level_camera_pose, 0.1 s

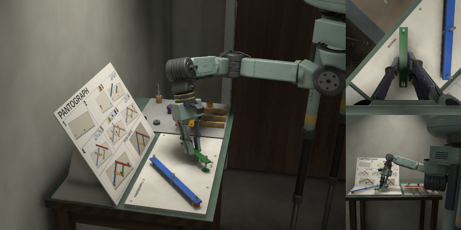R 62 655 1170, 17 95 -28, -87 0 -50, 19. Base. Camera 706, 0 42 91, 100 0 0
R515664542517595472413500450019 B500500500

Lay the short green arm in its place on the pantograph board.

R515665542517595472413500450000
